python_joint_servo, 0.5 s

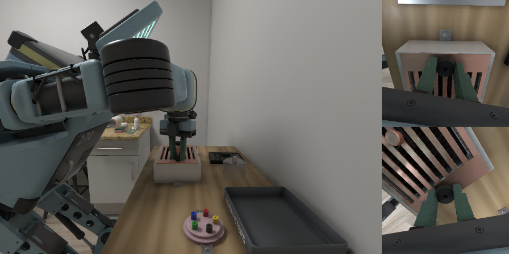R joints 134 32 -95 118 -82 86 -159, 429 -101 889, 0 0 -100, 90 -44 0, 25. L joints 145 27 -107 116 105 -76 160, 432 87 889, 0 1 -100, 97 -23 0, 27. Torso joints 325. Base. Camera 424 -684 1093, 8 98 -18, 100 -8 2
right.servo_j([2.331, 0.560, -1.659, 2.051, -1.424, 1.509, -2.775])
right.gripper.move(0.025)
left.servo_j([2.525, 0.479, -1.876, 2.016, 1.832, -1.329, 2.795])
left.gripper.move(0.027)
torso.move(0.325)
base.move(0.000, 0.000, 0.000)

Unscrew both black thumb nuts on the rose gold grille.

right.servo_j([2.345, 0.558, -1.670, 2.051, -1.416, 1.502, -2.374])
right.gripper.move(0.035)
left.servo_j([2.506, 0.494, -1.846, 2.030, 1.808, -1.345, 2.408])
left.gripper.move(0.042)
torso.move(0.323)
